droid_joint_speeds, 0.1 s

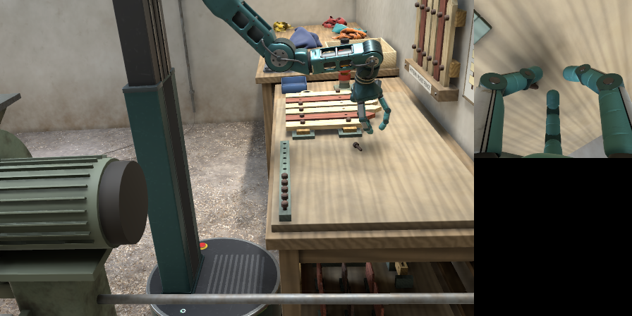R joints 4 35 60 26 -103 61, 588 -12 852, 21 -17 -96, 42 -88 24, 31, tips 0 -24 153, 21 12 153, -20 12 152. Torso joints 726. Base. Camera 347 -1400 1401, -13 90 -42, 99 11 -9

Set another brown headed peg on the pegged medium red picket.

[-0.02, 0.24, -0.52, -0.38, -0.22, -1.15, 0.79, 0.000, 0.000, 0.000, 0.000, 0.000, 0.000, 0.000, 0.000, 0.000, 0.000, 0.000, 0.000, 0.00]
